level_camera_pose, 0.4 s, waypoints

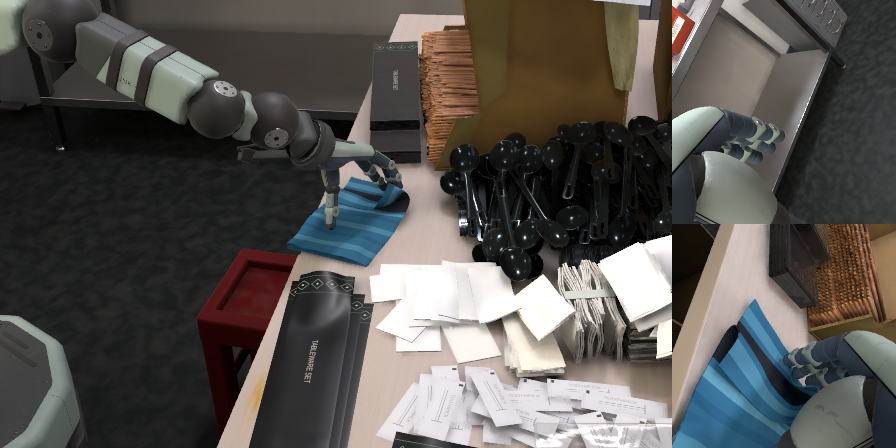R -10 713 1091, 28 95 -15, 67 -8 74, 81, tips 15 -22 98, 18 89 104, 3 89 106, -11 90 102. L -489 554 1712, 0 100 0, -64 0 -77, 81, tips 13 10 103, 18 -89 104, 3 -89 105, -11 -90 102. Camera 725, -4 56 82, 100 7 0
R497678523528595485567492574081t500500500i500500500m500500500r500500500 L378639678500600500436500423081t500500500i500500500m500500500r500500500

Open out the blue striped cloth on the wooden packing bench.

R498679524528595484567493574076t497515507 L378639678500600500437500423081
